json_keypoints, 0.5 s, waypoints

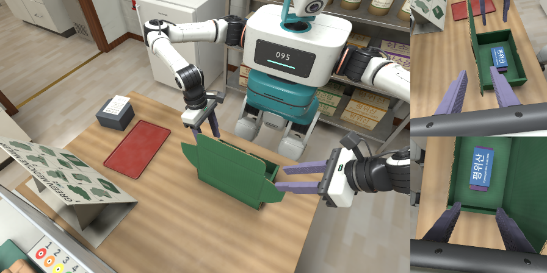R 460 -104 946, 0 26 -96, 100 0 1, 70. L 540 171 1059, 0 -70 -71, -100 0 0, 46. Base. Camera 904 176 1620, -52 -36 -77, -53 85 -4
{"right": {"points": [459.0, -135.7, 1061.4, 414.6, -104.3, 945.4, 504.4, -103.9, 945.9]}, "left": {"points": [540.4, 255.1, 1144.0, 507.6, 170.7, 1058.7, 573.1, 170.7, 1058.7]}, "base": [0.0, 0.0, 0.000]}

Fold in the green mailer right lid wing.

{"right": {"points": [502.1, -276.0, 1076.6, 462.9, -209.6, 977.0, 539.7, -209.3, 976.6]}, "left": {"points": [540.8, 200.1, 1090.1, 508.1, 115.7, 1004.9, 573.6, 115.7, 1004.8]}}
